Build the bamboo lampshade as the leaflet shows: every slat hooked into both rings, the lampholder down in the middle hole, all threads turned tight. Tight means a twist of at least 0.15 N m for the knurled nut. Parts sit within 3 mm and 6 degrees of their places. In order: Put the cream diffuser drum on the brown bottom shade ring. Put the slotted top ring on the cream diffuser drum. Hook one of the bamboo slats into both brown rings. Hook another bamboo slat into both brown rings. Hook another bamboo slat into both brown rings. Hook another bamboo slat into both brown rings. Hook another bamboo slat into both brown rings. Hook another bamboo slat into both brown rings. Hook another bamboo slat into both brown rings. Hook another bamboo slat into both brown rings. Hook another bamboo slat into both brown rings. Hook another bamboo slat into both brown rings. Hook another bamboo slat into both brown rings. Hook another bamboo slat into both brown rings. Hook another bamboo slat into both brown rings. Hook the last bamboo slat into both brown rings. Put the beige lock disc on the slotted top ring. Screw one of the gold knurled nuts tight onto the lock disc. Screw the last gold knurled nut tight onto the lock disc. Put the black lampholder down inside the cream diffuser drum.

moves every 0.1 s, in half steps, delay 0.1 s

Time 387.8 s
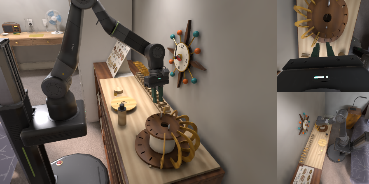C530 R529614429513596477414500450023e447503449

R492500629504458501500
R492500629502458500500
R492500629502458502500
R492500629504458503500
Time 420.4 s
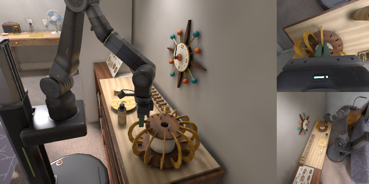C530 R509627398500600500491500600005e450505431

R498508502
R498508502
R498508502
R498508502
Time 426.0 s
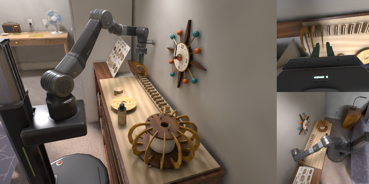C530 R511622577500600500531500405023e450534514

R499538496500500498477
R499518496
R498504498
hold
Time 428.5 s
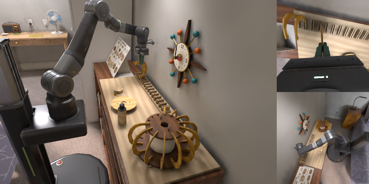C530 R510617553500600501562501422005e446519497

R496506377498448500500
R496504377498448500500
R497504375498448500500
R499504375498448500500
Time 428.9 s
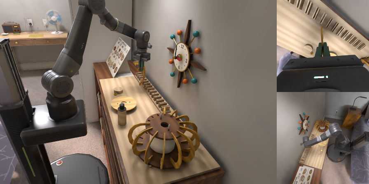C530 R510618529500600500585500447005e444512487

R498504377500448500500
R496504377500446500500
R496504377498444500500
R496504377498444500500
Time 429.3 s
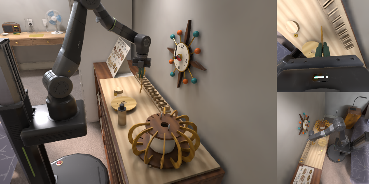C530 R510620503500600501599500485005e442506474

R498502377498444500500
R498502377498442500500
R498500377500440500500
R498500377500440500500
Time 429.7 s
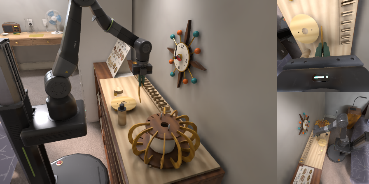C530 R510620476500600500596500527005e440502462

R498500377498438500500
R500500378498436500500
R500498378498436500500
R500498378498440500500
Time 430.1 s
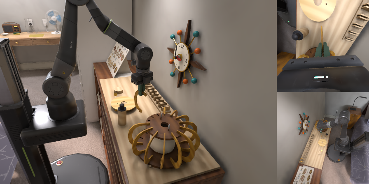C530 R510621450500600501573500568005e440501452

R502502378498448500500
R504506380498456500500
R504508391498468500500
R503508407498478500500
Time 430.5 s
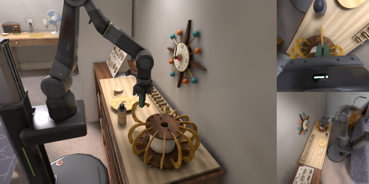C530 R510622421500600500542500591005e444502441

R502512431498486500500
R501514453500492500500
R501518476
R500518492
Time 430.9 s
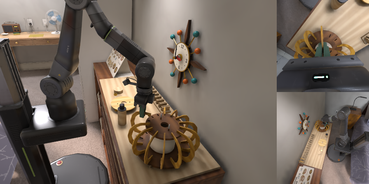C530 R511625409500600501536500593005e448504436

R498512500
hold
hold
hold
hold
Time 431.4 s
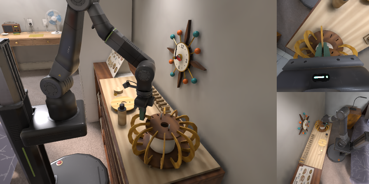C530 R511627409500600500536500593005e449504436

hold
R497500504
hold
hold
R500498502
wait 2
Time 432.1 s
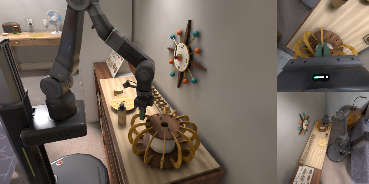C530 R511627410500600500536500593005e449504436

R498502502
R498504502
R498506502
R498508502
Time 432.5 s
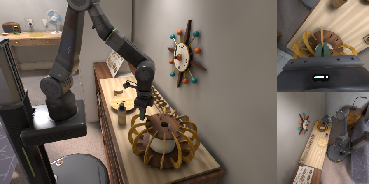C530 R511628410499600500536500593005e450505436

R498508502
R498508500
R498508500
R498508502
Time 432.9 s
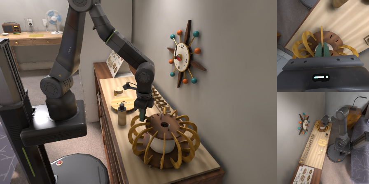C530 R511630410500600500536500593005e451505436

R498506502
R498504502
hold
hold
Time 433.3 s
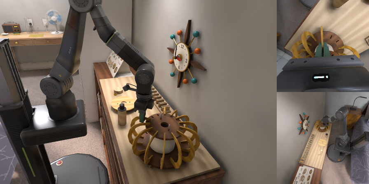C530 R510631410500600500536500593005e452506436

R498498500
hold
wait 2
R500500502500500500515
hold
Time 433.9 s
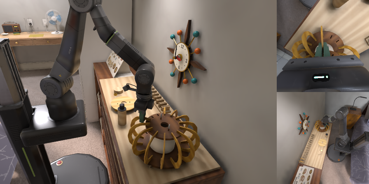C530 R511631410499600500536500593005e452506436

hold
hold
R498498502
R498484502
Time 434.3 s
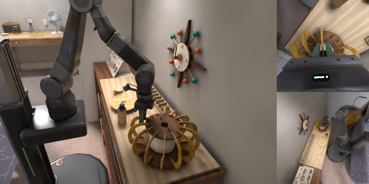C530 R511631410499600500536500593020e452506436

R496466501
R497444504
R498424510498504498503
R497430534500514498500
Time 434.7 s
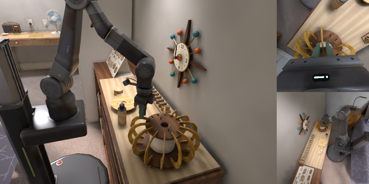C530 R511622410500600500536500593020e447503436

R496454560500524500500
R498480589500534502500
R497494614500544500500
R497498628500550500500
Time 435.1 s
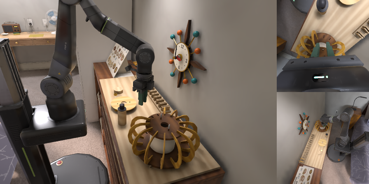C530 R510614425500600500555500584023e438500442

R496498630500552500500
R497500628502552500500
R497502628502552500500
R497502628502552500500
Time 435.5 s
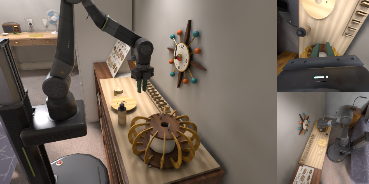C530 R510614457500600499585500553023e436499453

R496500630502552498500
R499500628502550498500
R497500628502550500500
R499500628502552500500
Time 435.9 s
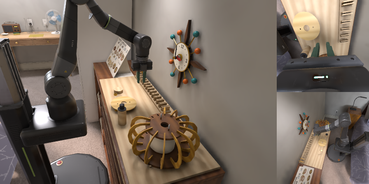C530 R509614481500600500598500522023e436500460

R499500628502552500500
R499500628502552500500
R497500628502552500500
R497500628502552500500
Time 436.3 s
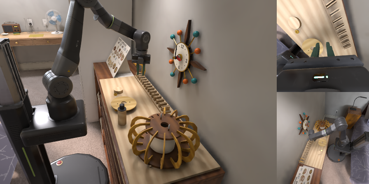C530 R509614509500600500598500483023e439504472

R499500628502550500500
R499500628500550500500
R499502626500552500500
R497500626502552498500
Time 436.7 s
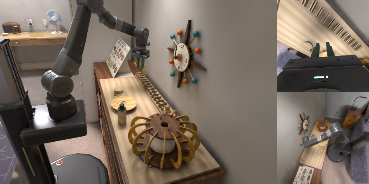C530 R508614537500600499585500447023e442511486

R497500626502552498500
R497500626502552500500
R499500624502550500500
R499500616502546500500
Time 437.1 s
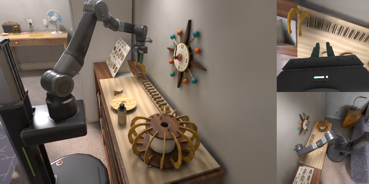C530 R508614569500600499554499416023e446525507

R498502602502542498500
R497518575502532498500
R498536549502520500500
R500552522502510500500
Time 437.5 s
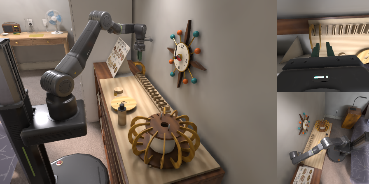C530 R507617585500600500534500406023e447536516

R499560506
R498552498
R498536498500500500477
R498518498
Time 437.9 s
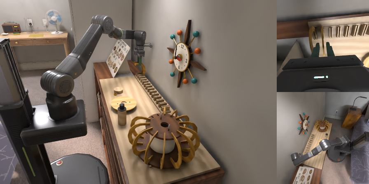C530 R507629587500600500531500405023e449542520

hold
hold
hold
hold
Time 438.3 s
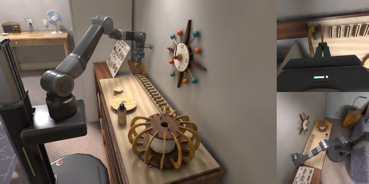C530 R507631587500600500531500405005e449543521

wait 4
R499498496
R499498494
hold
hold
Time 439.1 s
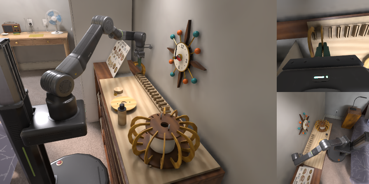C530 R508631587500600500531500405005e449542521

hold
R498478498
R499456496
R499440494
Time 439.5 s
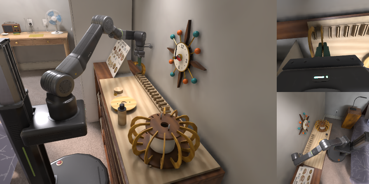C530 R508626587500600500531500405005e449541520

R498440487500496500500
R501458464500486500500
R504480431500476500500
R504490401500464500500
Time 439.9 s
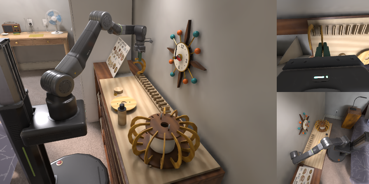C530 R508618582500600500538500407005e448536516

R504494380500456500500
R504496370500452500500
R504496368500450500500
R506494369498450500500
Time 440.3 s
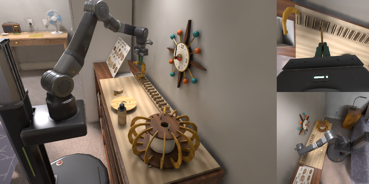C530 R509617556500600501566501425005e446522501

R506494369498450500500
R506496371498450500500
R504498370500450500500
R504498370500450500500
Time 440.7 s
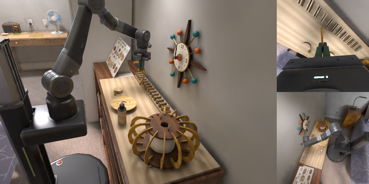C530 R511617524500600501591500459005e444510482

R504496368498448500500
R506498369498446500500
R506500371498446500500
R504500370498444500500
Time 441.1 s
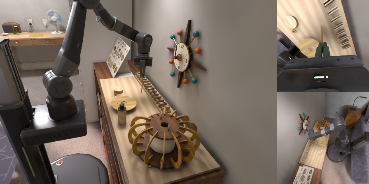C530 R512617500500600501600500493005e442505472

R504500370500442500500
R506502371500440500500
R506504371498438498500
R505508373498438498500
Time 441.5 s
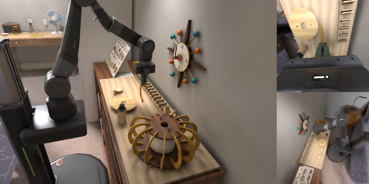C530 R513618468500600501591500541005e441502458

R505510373498444500500
R508512371498458500500
R509514373498474500500
R510514380498488500500
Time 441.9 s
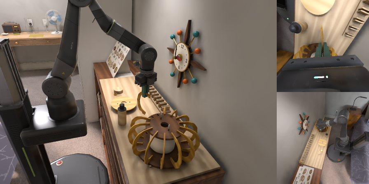C530 R515620444500600501574500567005e443502451

R510514388
R508514410
R507514436
R503518466
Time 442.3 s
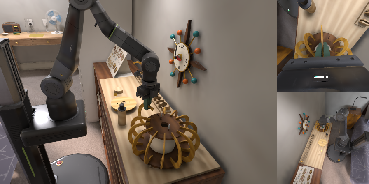C530 R516623422500600500572500569005e448504442

R500520488
R498514500
hold
hold
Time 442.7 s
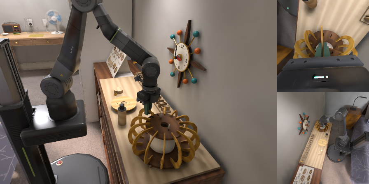C530 R517627419500600500572500569005e452505440

hold
hold
hold
R499498504
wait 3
R498500500
R498504500
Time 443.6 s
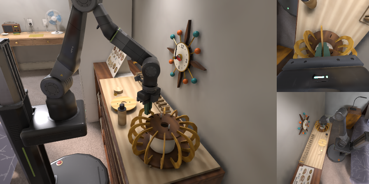C530 R517627420500600500572500569005e452505440

R498506500
R498508502
R498508502
R498508502
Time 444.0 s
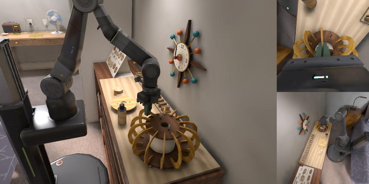C530 R517628419500600500572500569005e453506440

R498508500
R498508500
R498506500
R498504502
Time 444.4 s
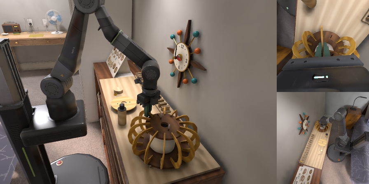C530 R517631419500600500572500569005e454507440

R498504502
hold
hold
R498498500
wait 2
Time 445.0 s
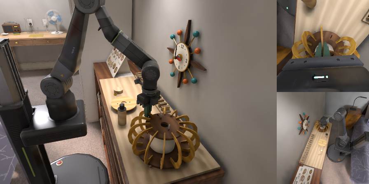C530 R517631419500600500572500569005e454507440

R498500502
R498500502500500500515
hold
hold
hold
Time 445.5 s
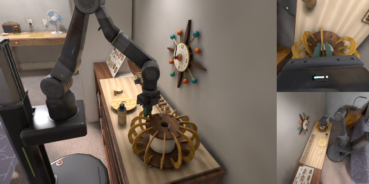C530 R517631419500600500572500569020e454507440

R498490502
R498474502
R497454504
R498430508500504500500
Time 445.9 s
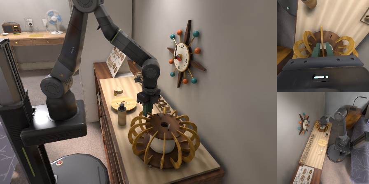C530 R517626420500600500572500569020e451505440

R496426522500508500503
R494444550500516500500
R492470578500526500500
R491488606500534500500
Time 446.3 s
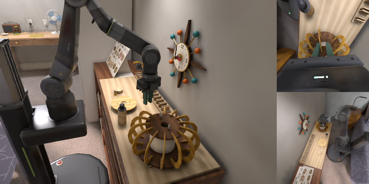C530 R516614430500600500580500560023e442501444

R490498622500538500500
R490500629502540500500
R490500629502542500500
R491500627502542500500
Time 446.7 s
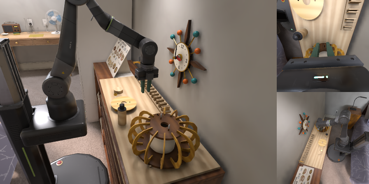C530 R515614453500600500593500537023e440501451

R489500626500542500500
R488500628500542500500
R490500629502542500500
R491500627502542500500
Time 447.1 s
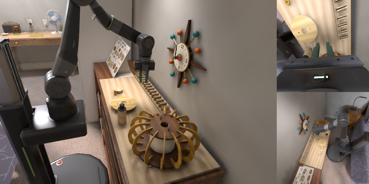C530 R512614481500600499600500506023e439502461

R491500627502542498500
R490500629502542498500
R492500629502542500500
R493500627502542500500
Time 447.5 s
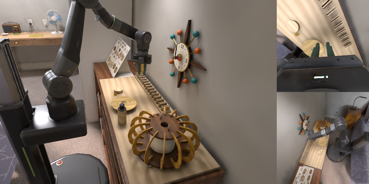C530 R510614512500600499596500471023e441506475

R491500627502542500500
R489500626502542500500
R491500627502542500500
R491500627502542500500
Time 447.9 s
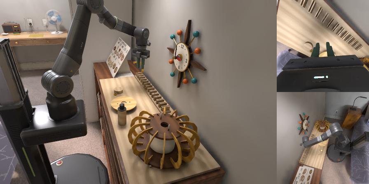C530 R508614540500600500582500442023e443513490

R491500625502542500500
R491500625502542498500
R491498625500542498500
R489498624500540500500
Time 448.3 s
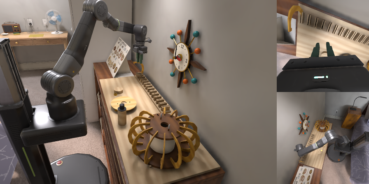C530 R507614565500600500562500422023e445521502

R490500620502540500500
R490502608502536500500
R492510588502530500500
R496530558502520498500
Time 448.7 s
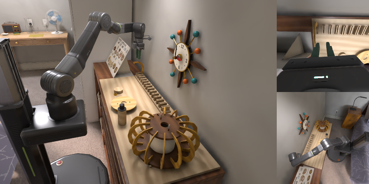C530 R505615590500600499538499408023e446537518

R498548532502512498500
R498558512
R500556502
R498542498
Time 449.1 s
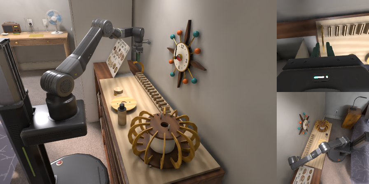C530 R504626597500600500531500405023e447547526

R499524496500500500477
R499510496
hold
hold
